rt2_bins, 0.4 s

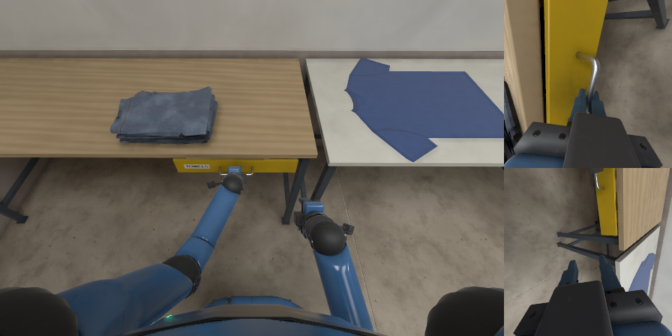R 417 -163 875, 67 1 -75, 75 0 67, 41. L 654 67 715, 70 0 -71, -71 0 -70, 12. Base. Head 0 55. Camera 102 0 1545, 58 0 -82, 0 -100 0

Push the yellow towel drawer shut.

0 128 128 128 128 128 128 143 131 128 128 128 128 128 254 128 128 128 128 128
